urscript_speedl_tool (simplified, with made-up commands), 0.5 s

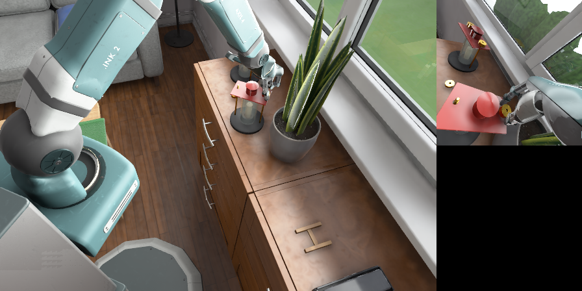R 174 648 693, 0 100 -1, 75 1 66, 1, tips 1 35 125, 28 58 126, 7 44 70. Base. Camera 810, 3 80 59, 100 -3 0

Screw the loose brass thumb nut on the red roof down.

speedl(in_tool([0.000, 0.000, 0.000, 0.00, 0.00, 0.00]), a=5)
rq_move(254)
set_thumb([0.001, -0.002, 0.000])
set_index([0.001, 0.002, 0.002])
set_middle([0.000, 0.000, 0.000])
set_base([0.000, 0.000, 0.000])
